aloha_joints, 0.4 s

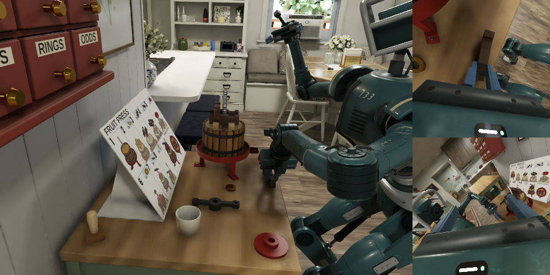R joints 39 64 26 104 -41 85 4, 325 -323 446, 30 95 -7, 86 -30 -41, 110. L joints 88 45 -99 125 -97 58 0, 366 63 28, 7 -40 -91, -99 -17 0, 20. Torso joints 265. Base. Camera 520 965 550, 7 -92 -40, -100 -8 2
[1.542, 0.792, -1.728, 2.180, -1.687, 1.015, -0.005, 0.18, 0.687, 1.125, 0.448, 1.813, -0.713, 1.491, 0.072, 1.00, 0.265, 0.000, 0.000, 0.000]

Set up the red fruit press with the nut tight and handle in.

[1.564, 0.795, -1.709, 2.187, -1.654, 1.036, -0.005, 0.00, 0.686, 1.124, 0.450, 1.813, -0.713, 1.492, 0.073, 1.00, 0.265, 0.000, 0.000, 0.000]
